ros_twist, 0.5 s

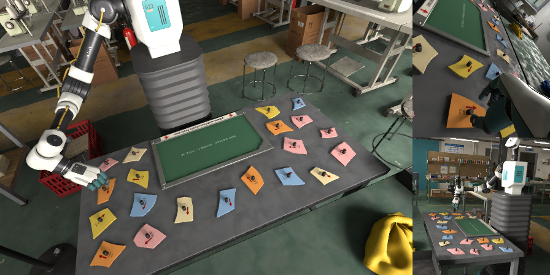R 406 -431 54, 0 0 -100, 44 90 0, 19, tips 15 23 125, 15 70 125, 6 44 75, -10 40 66, -21 39 59. Base. Camera 998 -103 737, -68 15 -72, 34 93 -13

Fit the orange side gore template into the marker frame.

twist: {linear: {x: 0.000, y: 0.001, z: -0.011}, angular: {x: 0.00, y: 0.00, z: 0.02}}
gripper: {position: 0.019}
thumb: {thumb_x: 0.000, thumb_y: 0.000, thumb_z: 0.000}
index: {index_x: 0.000, index_y: 0.000, index_z: 0.000}
middle: {middle_x: 0.000, middle_y: 0.000, middle_z: 0.000}
ring: {ring_x: 0.000, ring_y: 0.000, ring_z: 0.000}
little: {little_x: 0.000, little_y: 0.000, little_z: 0.000}
cmd_vel: {linear: {x: 0.000, y: 0.000}, angular: {z: 0.000}}
